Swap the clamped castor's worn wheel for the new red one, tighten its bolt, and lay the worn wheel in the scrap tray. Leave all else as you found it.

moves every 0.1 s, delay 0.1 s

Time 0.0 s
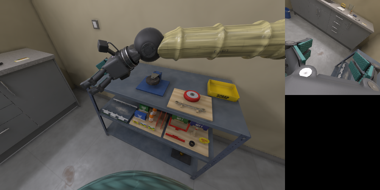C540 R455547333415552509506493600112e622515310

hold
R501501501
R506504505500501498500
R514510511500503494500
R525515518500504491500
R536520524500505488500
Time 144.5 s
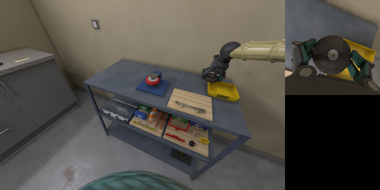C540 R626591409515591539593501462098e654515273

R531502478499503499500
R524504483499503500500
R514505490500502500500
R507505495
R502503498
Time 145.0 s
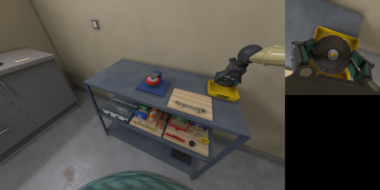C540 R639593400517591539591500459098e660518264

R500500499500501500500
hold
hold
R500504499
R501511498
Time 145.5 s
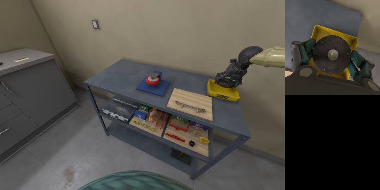C540 R640594399518591539591500458098e660518264

R501520498
R500525499
R499523499
R499518499
R499512499
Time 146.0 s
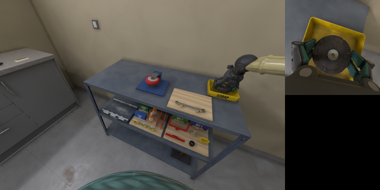C540 R641604399518591538591500458098e661521265

R499508500500500500513
hold
hold
hold
hold
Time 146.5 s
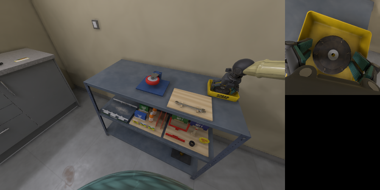C540 R641608399518591539591500458112e662523266

hold
R500495500
R500489500
R499479500
R499471499
R498469497
R496471493
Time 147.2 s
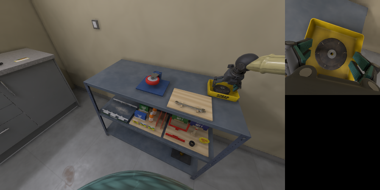C540 R641598399518590539591500458112e661519263

R492469485
R488467477
R485466471
R484468468
R485471470
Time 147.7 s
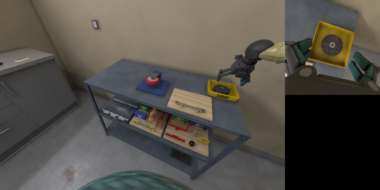C540 R636583389518590539591500458112e662514254

R486475473
R489480479
R491483484
R494488490
R497493494
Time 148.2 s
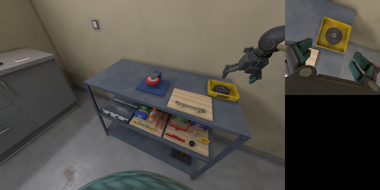C540 R629569375518590539591501458112e663510241

R499497498
hold
hold
R499499500
hold
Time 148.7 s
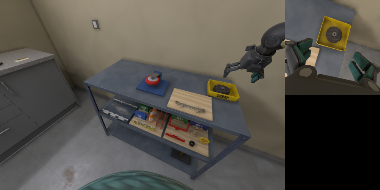C540 R629568374518591539591500458112e663510241

hold
hold
hold
hold
hold
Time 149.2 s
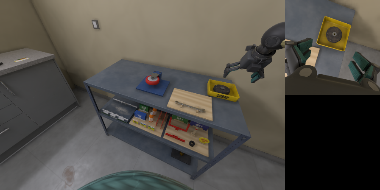C540 R629568374518591539591500458112e663510241

done
